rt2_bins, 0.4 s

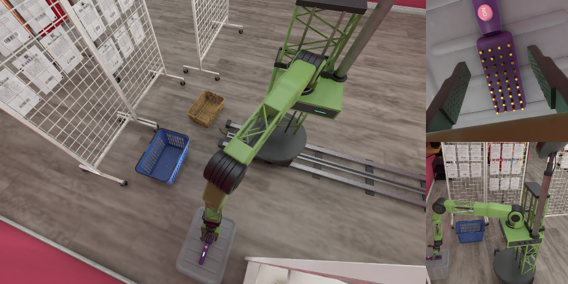R 902 -234 290, 34 0 -94, -1 -100 0, 74. Camera 971 -133 1636, -46 -20 -87, -34 94 -4

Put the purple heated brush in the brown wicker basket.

0 139 128 108 128 129 128 83
